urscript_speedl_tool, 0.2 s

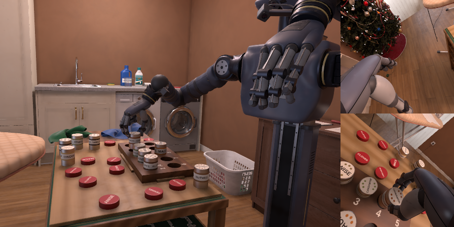R -129 232 935, 0 100 0, -92 0 -40, 36, tips 15 20 124, 23 72 126, 5 71 126, -10 42 56, -22 42 51. L 182 33 421, 0 100 0, 76 0 65, 96, tips 15 12 123, 21 -106 124, 4 -106 125, -13 -107 122, -28 -104 102. Base. Camera 334, 1 16 99, 100 -4 0

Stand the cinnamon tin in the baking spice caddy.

speedl(in_tool([0.002, 0.002, 0.010, 0.00, 0.00, 0.00]), a=5) # right
rq_move(198) # right
set_thumb([0.000, 0.000, 0.000]) # right
set_index([0.002, -0.004, -0.005]) # right
set_middle([0.000, 0.000, 0.000]) # right
set_ring([0.000, 0.000, 0.000]) # right
set_little([0.000, 0.000, 0.000]) # right
speedl(in_tool([0.000, 0.000, 0.000, 0.00, 0.00, 0.00]), a=5) # left
rq_move(0) # left
set_thumb([0.000, 0.000, 0.000]) # left
set_index([0.000, 0.000, 0.000]) # left
set_middle([0.000, 0.000, 0.000]) # left
set_ring([0.000, 0.000, 0.000]) # left
set_little([0.000, 0.000, 0.000]) # left
set_base([0.000, 0.000, 0.00])
